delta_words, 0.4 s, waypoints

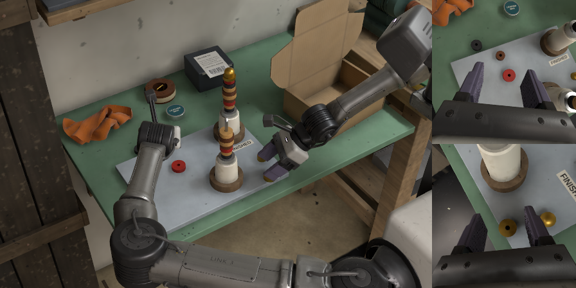R 120 1124 1088, -69 71 -11, -16 0 99, 60. L -145 1034 1100, -1 66 75, 100 0 1, 59. Base. Camera 1989, -1 69 72, 100 1 0

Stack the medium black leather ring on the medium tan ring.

R right 0 L left 79 down 81 away 98 tipnear 3 ccw 28 B500500500
